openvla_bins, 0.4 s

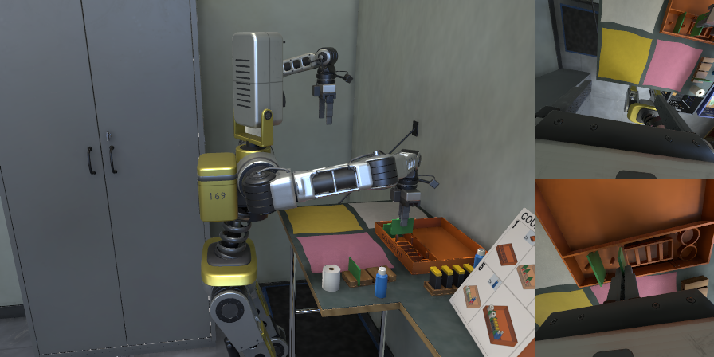R 436 140 1432, 1 95 32, 14 31 -94, 3. L 202 -213 1567, 1 95 31, 9 31 -95, 110. Base. Camera 674, -1 -95 -31

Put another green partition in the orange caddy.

128 130 129 128 128 126 0 128 128 128 128 128 128 255 128 128 128
